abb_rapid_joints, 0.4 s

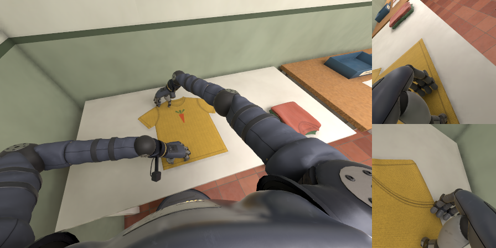R joints 70 3 -78 30 102 -54 -57, 680 -4 20, 0 0 -100, 34 94 0, 47, tips 15 16 124, 21 78 125, 4 78 125, -12 79 122, -28 80 109. L joints 63 32 -100 121 52 -45 9, 315 -27 15, 0 -1 -100, -5 100 -1, 47, tips 15 -15 124, 21 -77 125, 4 -77 125, -12 -78 122, -27 -80 109. Torso joints 698. Base. Head -13 55. Camera 119 -16 599, 55 -13 -82, -23 -97 0
T_ROB_R: MoveAbsJ [69.6,3.3,-77.6,29.6,101.6,-53.6,-57.4], vmax, fine, tool0;
T_ROB_R: g_MoveTo 47.0;
T_ROB_R: Set_thumb [15.1,15.9,124.1];
T_ROB_R: Set_index [20.9,78.2,125.4];
T_ROB_R: Set_middle [4.2,77.6,125.5];
T_ROB_R: Set_ring [-12.2,78.7,121.6];
T_ROB_R: Set_little [-27.7,80.2,109.2];
T_ROB_L: MoveAbsJ [63.0,32.4,-100.4,121.3,51.7,-44.9,9.1], vmax, fine, tool0;
T_ROB_L: g_MoveTo 46.7;
T_ROB_L: Set_thumb [15.1,-15.2,124.0];
T_ROB_L: Set_index [20.8,-76.8,125.2];
T_ROB_L: Set_middle [4.2,-77.0,124.9];
T_ROB_L: Set_ring [-12.2,-78.2,121.5];
T_ROB_L: Set_little [-27.5,-80.2,109.2];
Set_torso [698.3];
Set_base [0.0,0.0,0.0];
Set_head [-13.2,55.4];

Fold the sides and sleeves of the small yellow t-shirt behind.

T_ROB_R: MoveAbsJ [69.2,2.2,-77.1,27.3,101.9,-53.6,-59.0], vmax, fine, tool0;
T_ROB_R: g_MoveTo 47.4;
T_ROB_R: Set_thumb [15.3,15.6,124.1];
T_ROB_R: Set_index [20.9,78.5,125.3];
T_ROB_R: Set_middle [4.2,78.0,124.8];
T_ROB_R: Set_ring [-12.3,78.5,121.6];
T_ROB_L: MoveAbsJ [63.0,32.4,-100.5,121.0,51.8,-44.9,8.9], vmax, fine, tool0;
T_ROB_L: g_MoveTo 47.2;
T_ROB_L: Set_thumb [15.2,-16.3,125.0];
T_ROB_L: Set_index [20.9,-78.0,125.5];
T_ROB_L: Set_middle [3.3,-79.0,125.9];
T_ROB_L: Set_ring [-12.2,-77.8,121.5];
T_ROB_L: Set_little [-27.5,-80.9,109.3];
